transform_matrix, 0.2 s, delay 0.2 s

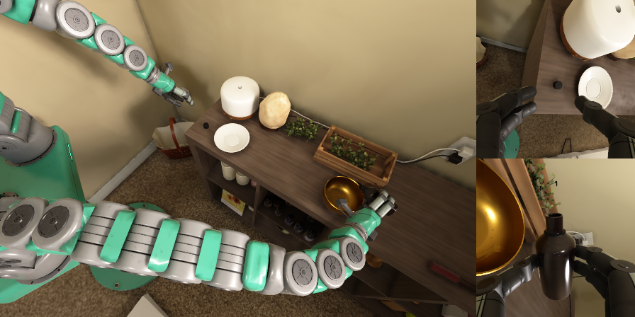R 941 -617 499, 94 18 -27, 30 -12 95, 39, tips 0 -28 145, 12 28 146, -12 28 146. L 624 49 520, 46 -15 -88, 44 -82 37, 49, tips 0 34 146, 12 -33 147, -12 -33 147. Camera 487 -600 1127, 25 45 -86, 85 -53 -2
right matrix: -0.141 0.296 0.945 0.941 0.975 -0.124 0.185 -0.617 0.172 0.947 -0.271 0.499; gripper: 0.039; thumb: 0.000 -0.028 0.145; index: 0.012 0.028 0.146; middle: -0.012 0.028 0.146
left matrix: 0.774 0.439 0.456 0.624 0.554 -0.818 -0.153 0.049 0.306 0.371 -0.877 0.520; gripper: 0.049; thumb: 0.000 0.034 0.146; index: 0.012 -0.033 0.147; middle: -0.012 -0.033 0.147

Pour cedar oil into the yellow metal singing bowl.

right matrix: -0.128 0.300 0.945 0.940 0.967 -0.174 0.186 -0.616 0.220 0.938 -0.268 0.500; gripper: 0.024; thumb: 0.000 -0.004 0.136; index: 0.012 0.008 0.141; middle: -0.012 0.006 0.140
left matrix: 0.774 0.439 0.456 0.624 0.554 -0.818 -0.153 0.048 0.306 0.371 -0.877 0.520; gripper: 0.050
